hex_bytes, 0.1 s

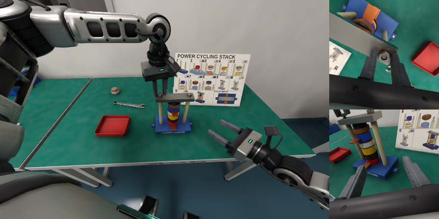R 205 356 246, -60 18 78, 80 0 61, 68. L -18 268 354, 1 100 0, -94 1 -33, 25. Base. Head 17 46. Camera 490, 0 72 70, 100 0 0

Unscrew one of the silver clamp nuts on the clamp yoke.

80080080080080080061B8018008007F67F5A85C56800800800800800
